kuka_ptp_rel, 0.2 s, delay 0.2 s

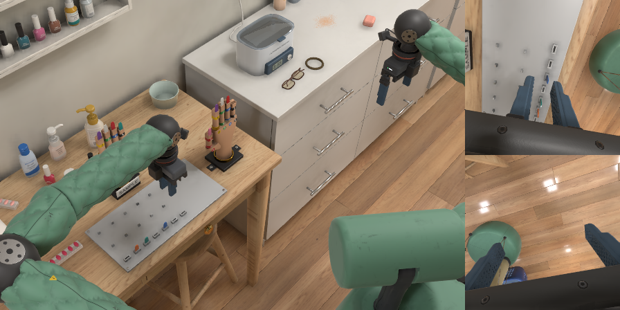R joints -66 83 95 120 102 -116 25, 464 -630 267, 0 0 -100, 0 -100 0, 110. L joints 112 26 -108 106 106 -77 -11, 711 -15 131, 1 0 -100, -100 -6 -1, 24. Torso joints 483. Base. Camera -106 528 1313, 49 -47 -74, -68 -73 1

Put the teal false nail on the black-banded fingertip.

R: PTP_REL {A1 -0.03, A2 -0.05, A3 -0.05, A4 -0.01, A5 -0.05, A6 0.07, A7 -0.07}
L: PTP_REL {A1 -0.89, A2 3.33, A3 -1.57, A4 2.53, A5 -2.36, A6 1.10, A7 -0.59}
